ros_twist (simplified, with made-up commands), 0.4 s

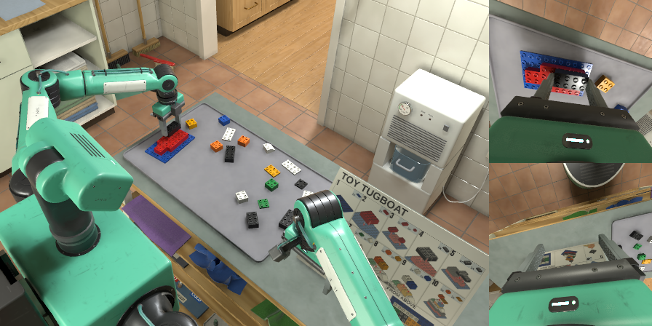R 405 -276 255, 0 0 -100, 0 100 0, 110. L 602 494 58, 0 0 -100, 98 19 0, 63. Base. Camera -74 -566 1158, 49 50 -72, 72 -69 1

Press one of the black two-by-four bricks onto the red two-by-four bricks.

right_twist: {linear: {x: 0.000, y: 0.000, z: 0.000}, angular: {x: 0.00, y: 0.00, z: 0.00}}
right_gripper: {position: 0.110}
left_twist: {linear: {x: -0.002, y: -0.005, z: -0.001}, angular: {x: 0.00, y: 0.00, z: 0.00}}
left_gripper: {position: 0.051}
cmd_vel: {linear: {x: 0.000, y: 0.000}, angular: {z: 0.000}}
